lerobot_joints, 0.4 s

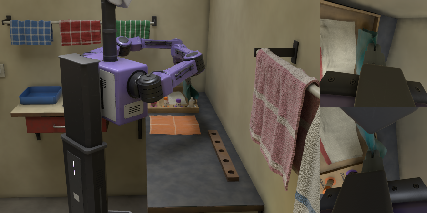R joints 102 2 80 64 -70 -91 39, 630 45 148, 41 -1 -91, 71 -62 33, 2. L joints 105 16 63 45 -53 -75 100, 750 183 149, 41 -1 -91, 71 -62 32, 2. Torso joints 677. Base. Camera -893 -1309 735, 65 68 -34, 72 -69 1
{"right_j1.pos": 102.4, "right_j2.pos": 2.4, "right_j3.pos": 79.8, "right_j4.pos": 64.5, "right_j5.pos": -69.7, "right_j6.pos": -90.5, "right_j7.pos": 39.1, "right_grip.pos": 2, "left_j1.pos": 105.2, "left_j2.pos": 15.6, "left_j3.pos": 63.0, "left_j4.pos": 44.6, "left_j5.pos": -53.1, "left_j6.pos": -74.6, "left_j7.pos": 99.6, "left_grip.pos": 2, "t1.pos": 676.7, "forward.pos": 0.0, "left.pos": 0.0, "turn_left.pos": 0.0}

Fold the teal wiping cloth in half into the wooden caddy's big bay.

{"right_j1.pos": 100.5, "right_j2.pos": 1.7, "right_j3.pos": 80.0, "right_j4.pos": 65.9, "right_j5.pos": -69.9, "right_j6.pos": -90.1, "right_j7.pos": 41.5, "right_grip.pos": 0, "left_j1.pos": 104.8, "left_j2.pos": 20.2, "left_j3.pos": 63.5, "left_j4.pos": 51.4, "left_j5.pos": -56.1, "left_j6.pos": -74.7, "left_j7.pos": 102.0, "left_grip.pos": 0, "t1.pos": 676.0, "forward.pos": 0.1, "left.pos": 0.0, "turn_left.pos": 0.0}
